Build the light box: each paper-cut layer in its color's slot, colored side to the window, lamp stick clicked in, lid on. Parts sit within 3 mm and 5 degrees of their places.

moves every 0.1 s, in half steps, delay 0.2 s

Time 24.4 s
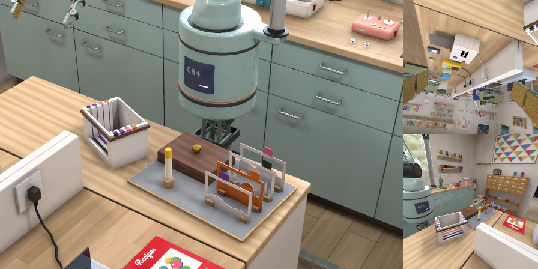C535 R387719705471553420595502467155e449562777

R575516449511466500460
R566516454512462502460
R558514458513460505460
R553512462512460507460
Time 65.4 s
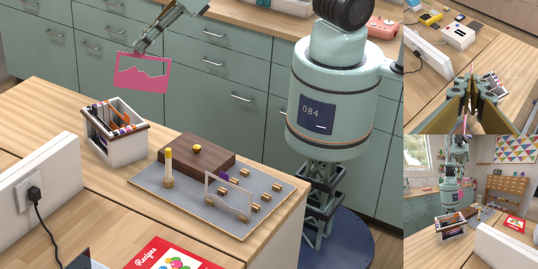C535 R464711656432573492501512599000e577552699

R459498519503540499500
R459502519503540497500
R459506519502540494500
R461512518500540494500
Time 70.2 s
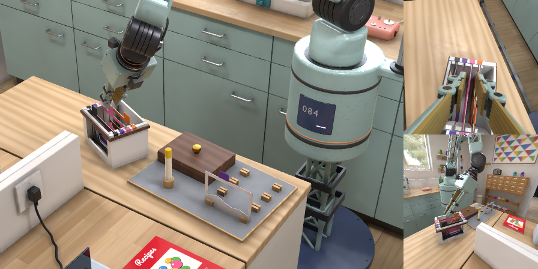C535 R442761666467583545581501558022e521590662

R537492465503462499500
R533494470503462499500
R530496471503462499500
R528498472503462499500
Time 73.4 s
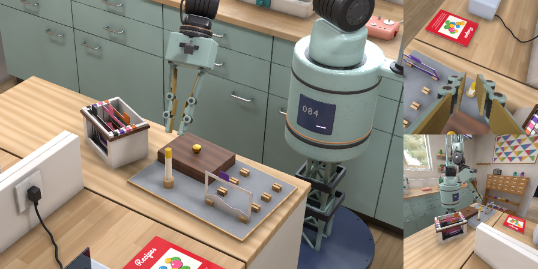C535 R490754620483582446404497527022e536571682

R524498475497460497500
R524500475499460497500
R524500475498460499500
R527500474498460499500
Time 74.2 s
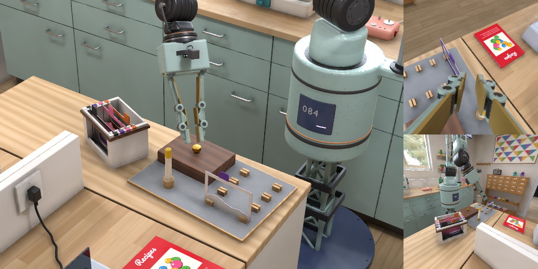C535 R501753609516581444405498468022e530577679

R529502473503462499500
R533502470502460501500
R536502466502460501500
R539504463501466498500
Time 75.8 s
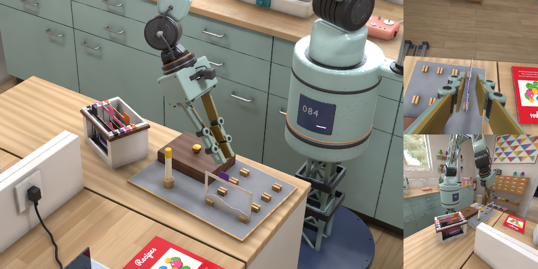C535 R519756593544583466439500421022e530585659

R500540500
R500534500
R500520500
R499512502
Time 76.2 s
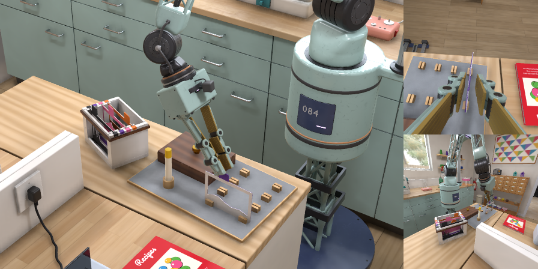C535 R519765593545583466439500421022e524591655

hold
R500502500
hold
hold
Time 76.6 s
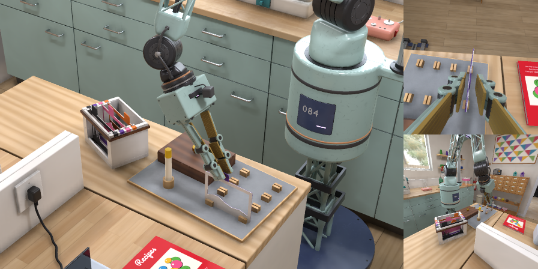C535 R519769593544583466439500421022e523593654

R500500500500498500478
hold
R500500500500500500500
hold
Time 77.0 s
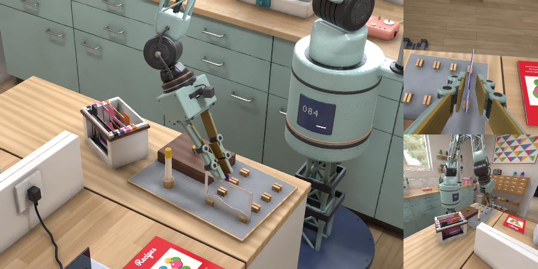C535 R519768593544583466439500421022e523593654

hold
hold
R500496500
R500482500
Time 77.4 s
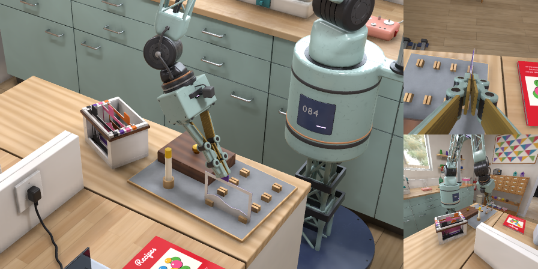C535 R519768593544583466439500421001e523593654

R500462500
R497438501500504500500
R497420503499510502500
R493422508497518501500
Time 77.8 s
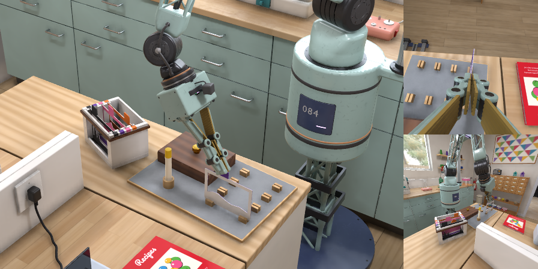C535 R519766593544583466439500421001e525590656

R488434510496528500500
R483448511494536498500
R482456515494538498500
R477464517494538500500
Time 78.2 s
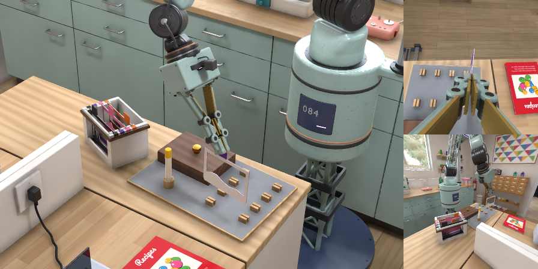C535 R518751594539583461431498428001e535578666

R477470517494538500500
R476474519496540500500
R476478519495540502500
R476482519497540503500
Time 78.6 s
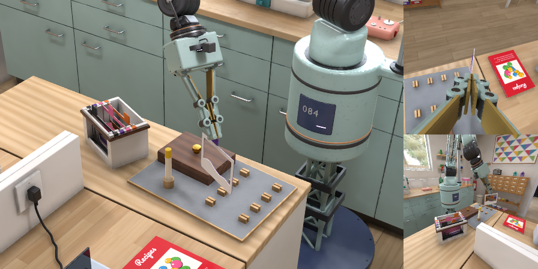C535 R513742597527581448414496450001e541571676

R475482521497538501500
R475484521497538501500
R473486522499540502500
R471488521499540502500
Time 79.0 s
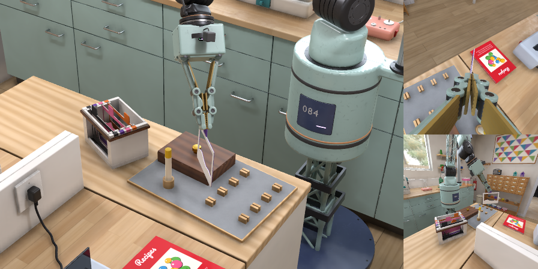C535 R507737602507579439402494481001e548566682

R473490522499540502500
R470492523499540502500
R470492523501540503500
R470492523501540503500
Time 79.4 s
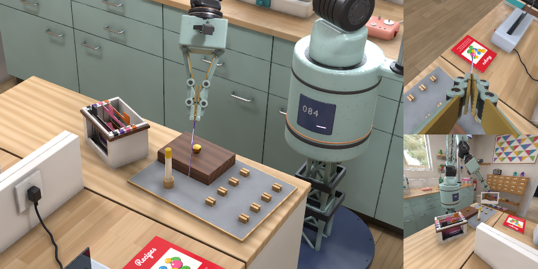C535 R501734606489578438401494510001e554562686

R469494525501540503500
R469496525502540501500
R467496524500540500500
R469496525500540500500
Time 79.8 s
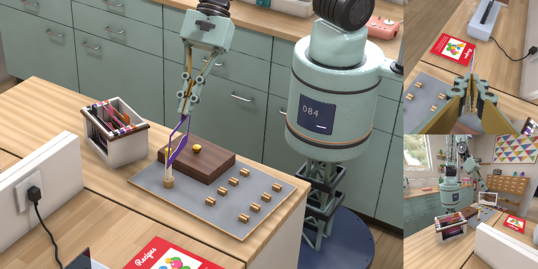C535 R496733611473577442406493534001e559560687

R467496524500540500500
R469496525498540499500
R467496524498540499500
R467496524498540499500
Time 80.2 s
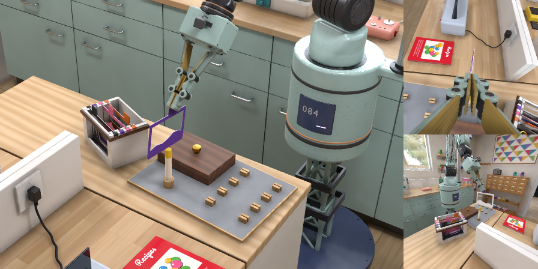C535 R489732616459577451420495559001e563559686

R467496524498542499500
R467496526498542499500
R466498523498540499500
R466498523497540501500
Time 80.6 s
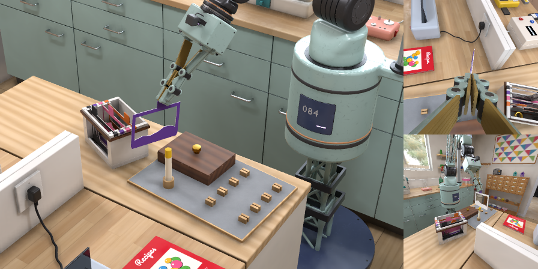C535 R482731623447577465443499582001e565559684

R467498524499540502500
R467496524499540502500
R467496526499542502500
R467498526499542502500
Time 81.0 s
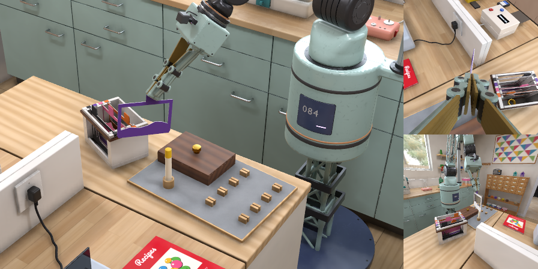C535 R475731628440577479469501595001e565559680

R467496524499540502500
R467496524500540500500
R466496523500540500500
R467498524502540501500
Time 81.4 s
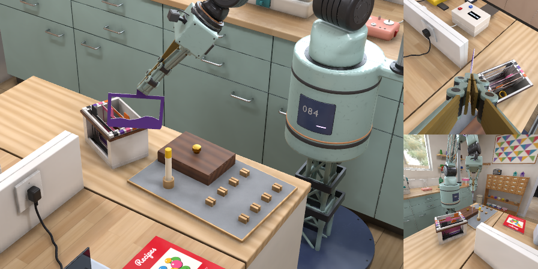C535 R469730634437577496498503600001e563561676

R469498525502540501500
R469498525500540500500
R469496525501540498500
R469498525499540497500
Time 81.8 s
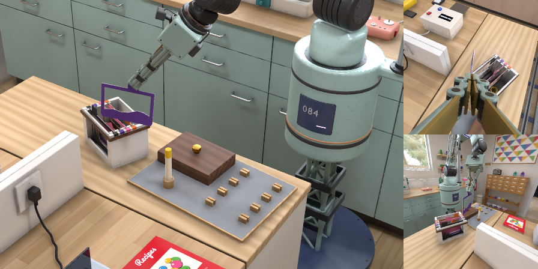C535 R462730639439578514527503596001e559564672

R467500524500540496500
R466500528500540496500
R466502528500540496500
R462502533499538497500
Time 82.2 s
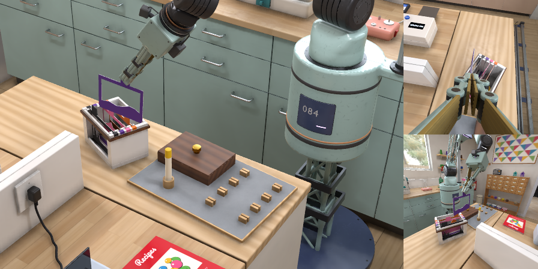C535 R456729644449580530554503584001e553568668

R459506536499536497500
R456510537499530497500
R458518533501522498500
R470518523502514501500
